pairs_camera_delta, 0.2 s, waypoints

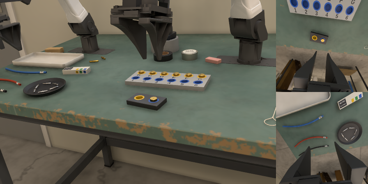R -370 -134 797, 11 89 44, 87 13 -48, 75. L 29 -79 576, -2 98 19, 86 12 -50, 32. Camera 1077, -11 -91 -40

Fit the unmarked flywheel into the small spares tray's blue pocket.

done
